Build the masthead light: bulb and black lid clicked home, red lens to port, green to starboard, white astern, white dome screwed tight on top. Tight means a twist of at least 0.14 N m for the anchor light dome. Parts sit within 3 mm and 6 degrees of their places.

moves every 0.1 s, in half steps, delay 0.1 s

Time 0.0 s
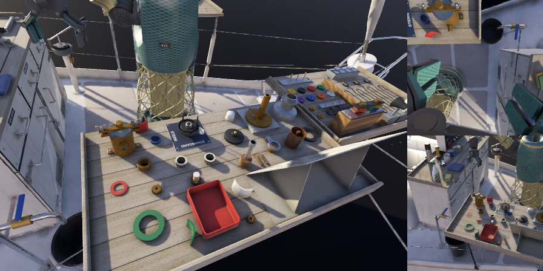C545 R403578415500600500400500493112e328512508

hold
R500494500
R502480501e500482500
R502464501e500464500
R502454501e502454501
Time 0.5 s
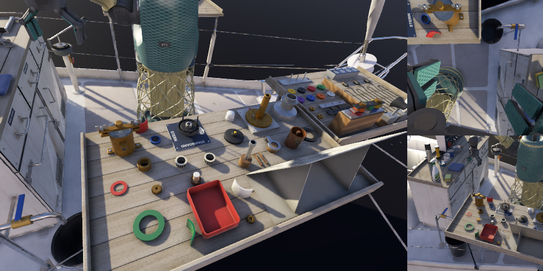C545 R403575415500600500400500493112e328510508

R502454501e502456501
R500460500e500460500
R500474500e498468496
hold
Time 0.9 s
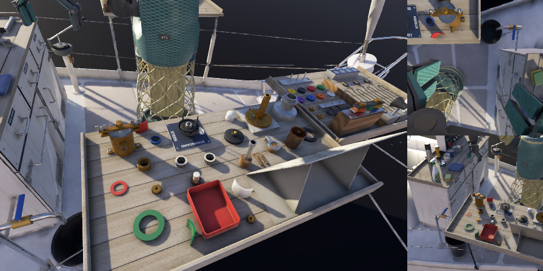C545 R403566415500600500400500493112e328501508

hold
hold
hold
hold
B501500502
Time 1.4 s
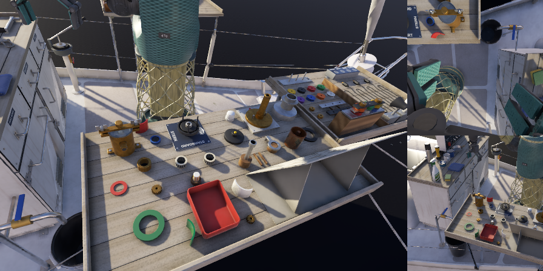C545 R403566415500600500400500493112e327499508

B507500512
B515500528
R506502492 B523501543
R509502492 B530502556
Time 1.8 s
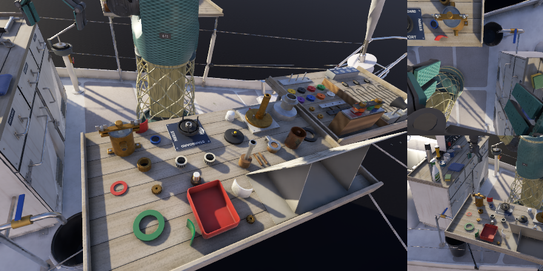C545 R410565410501600499401501489112e331499500

B534502563
R504500501 B537502567
B537502568
B535502565
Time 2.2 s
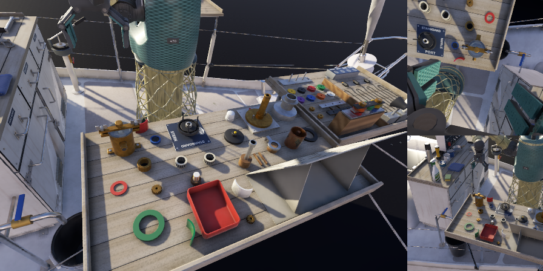C545 R447565389501600500404500470112e353499463

B530502557
B524501544
B517501529
R493496505 B508500513
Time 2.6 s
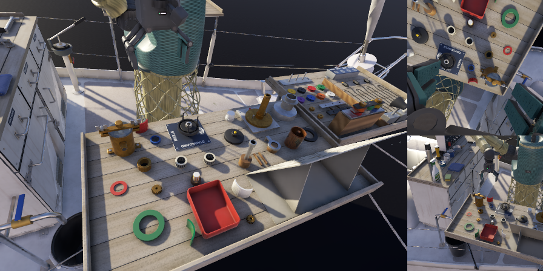C545 R485566376500600500411500454112e378498433

R492496504
hold
hold
hold
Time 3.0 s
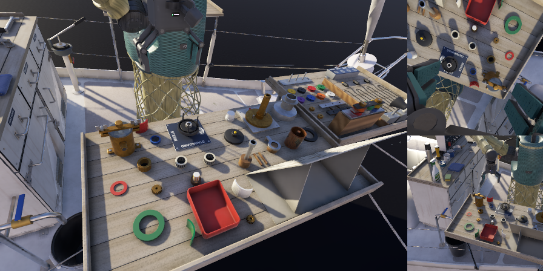C545 R488565376500600500412500452112e381499430

hold
hold
R511524493500502500460
R522552482500502500460
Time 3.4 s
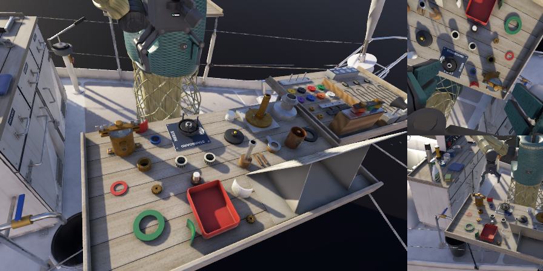C545 R488565376501600500412500452112e381499430

R535582469502502501460e538518464
R540602462500504500460e550526453
R544612461500506500477e557530450
R545612459498508499500e561532451
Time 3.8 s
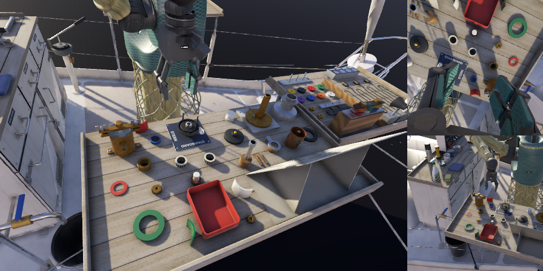C545 R495582370500600501411500454058e390502422

R545612459498508499500e561536451
R545614459498506499500e564540451
R545616459498506499500e566546452
R544616461498506499500e566548455
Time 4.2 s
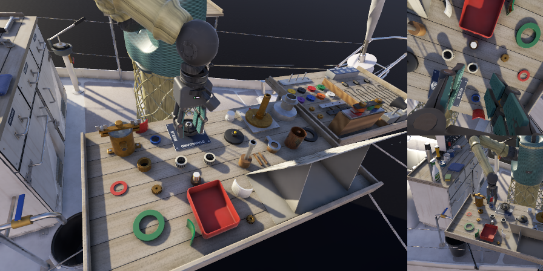C545 R505606360500600501409500459047e404510412

R536610467498506499500e558550459
R527598475e544546466
R514572488498502499500e529534477
R505546497e514520488
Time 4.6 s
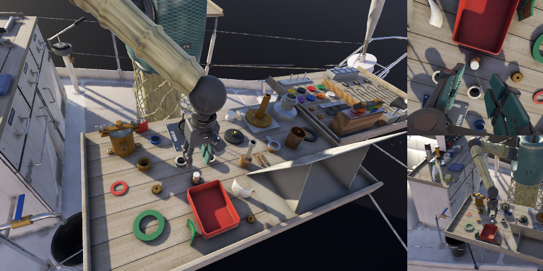C545 R512631353500600501407500463047e417521403

R502520501e504508495
hold
R500498500
hold
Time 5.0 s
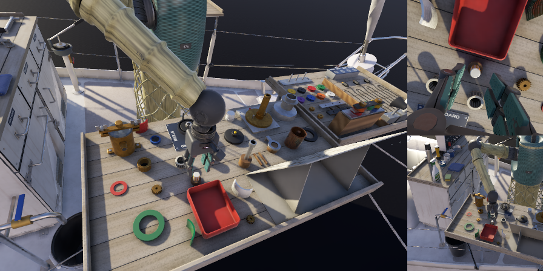C545 R513637353500600500407500463047e419523401

R501502498500500500494
R501516498
R502532497
R502542497
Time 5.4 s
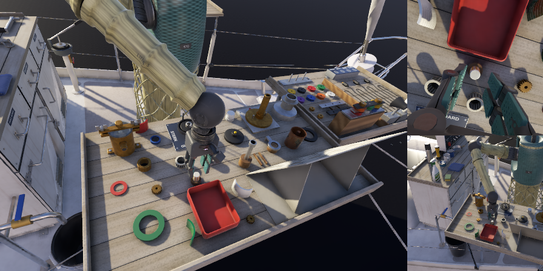C545 R513639352500600500407500463041e419524401

R503542500e509520489
R500534503498500499500e505518491
R500520503e504510495
R500508500
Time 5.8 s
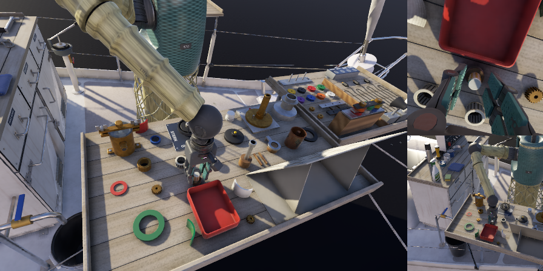C545 R513648352500600500407500463041e421528398

hold
hold
R500498503500500500460
hold
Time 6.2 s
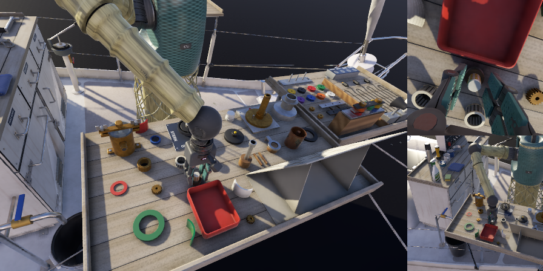C545 R513648352500600500407500463041e422528398

hold
hold
hold
hold
hold
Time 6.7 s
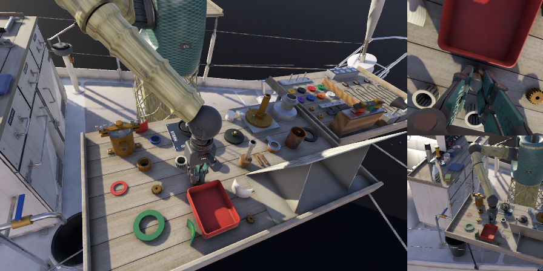C545 R513648352500600500407500463019e421528398

hold
hold
hold
R503500500
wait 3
R500474500
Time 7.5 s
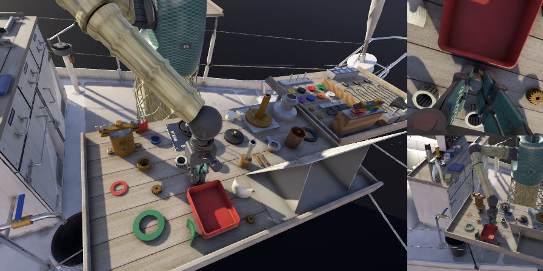C545 R514648352500600500407500463019e422528398

R500446500
R499414504e480464520
R499396514e475456526
R496396538e468448534
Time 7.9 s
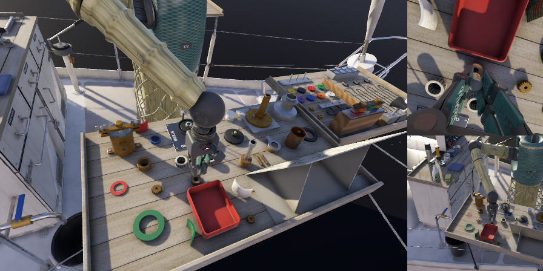C545 R514635352501600500407500463019e419523401

R491412567e462446539
R487442594e459448539
R483474612e464456536
R481494618e468462534
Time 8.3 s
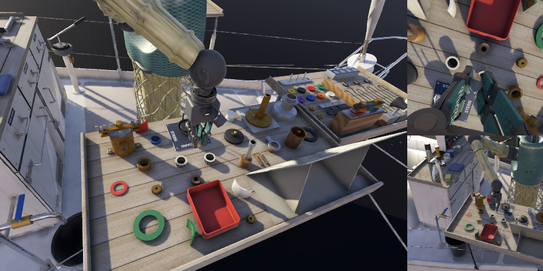C545 R511619369501600499407500463019e411512409

R482500620e472466532
R480502622e477468530
R481506618e483470528
R484522604e495478519
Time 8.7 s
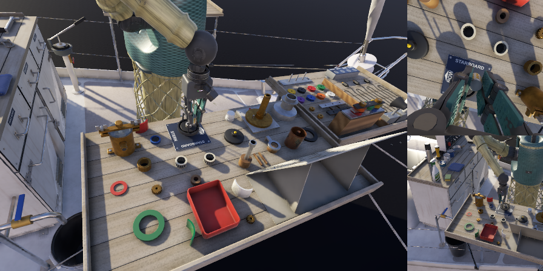C545 R507619394500600499407500463019e405503417

R489538583e507490508
R494542549e512500497
R499534517e512506491
R500518503
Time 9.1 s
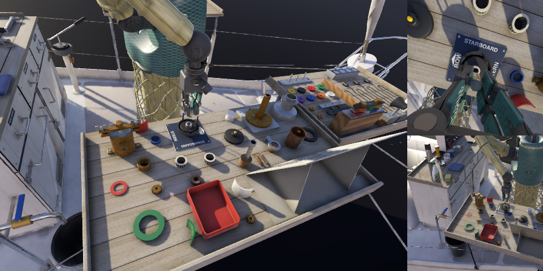C545 R504626409500600500407500463019e405500419

hold
hold
R500512500
R500528497
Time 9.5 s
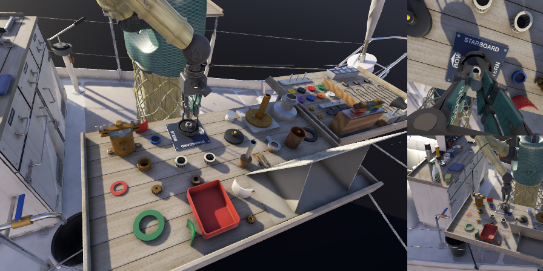C545 R504627409500600500407500463019e406501418

R500536497
R500536500e517514485
R500532503e514514486
R499526502
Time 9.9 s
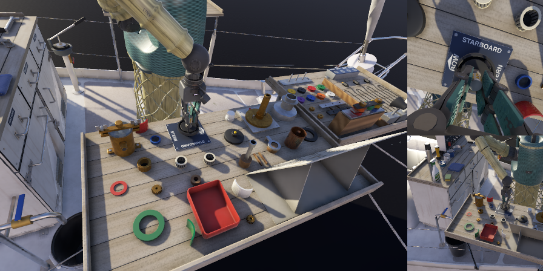C545 R504635408500600500407500463019e410503416

R500520500
hold
hold
R498508499
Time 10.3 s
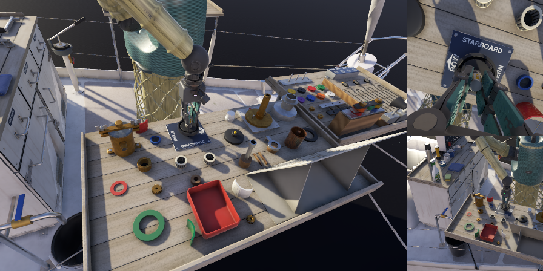C545 R504635409500600499407500463018e411503415

R498494499
R500480500
R500468500e485492509
R502476501e486496504
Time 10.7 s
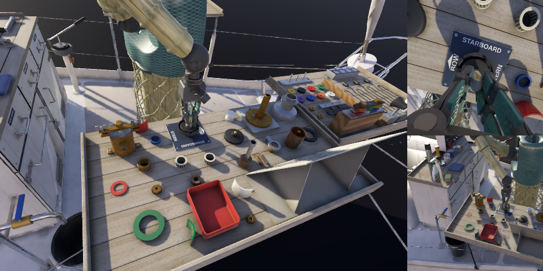C545 R504633408500600500407500463018e409502416

hold
R501500498
hold
hold
